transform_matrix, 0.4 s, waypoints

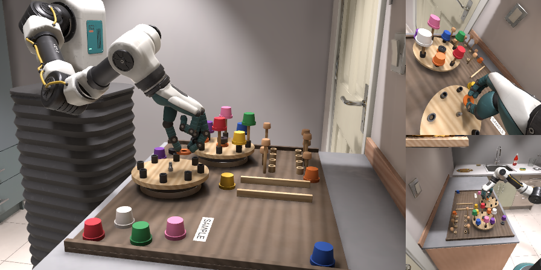R 591 -417 102, 0 0 -100, 86 51 0, 14, tips 15 32 124, 23 60 125, 6 63 125, -10 43 56, -22 42 51. Base. Camera 931 -1172 350, -35 90 -26, 93 37 0
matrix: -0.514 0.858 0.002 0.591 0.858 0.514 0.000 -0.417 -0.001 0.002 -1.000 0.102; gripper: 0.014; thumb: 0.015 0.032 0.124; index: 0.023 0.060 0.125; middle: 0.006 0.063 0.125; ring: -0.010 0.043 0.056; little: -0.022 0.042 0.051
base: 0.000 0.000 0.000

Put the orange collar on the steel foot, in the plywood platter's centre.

matrix: -0.595 0.804 0.000 0.574 0.804 0.595 0.002 -0.425 0.002 0.002 -1.000 0.099; gripper: 0.000; thumb: 0.016 0.042 0.120; index: 0.023 0.057 0.124; middle: 0.006 0.058 0.123; ring: -0.011 0.043 0.057; little: -0.022 0.042 0.052
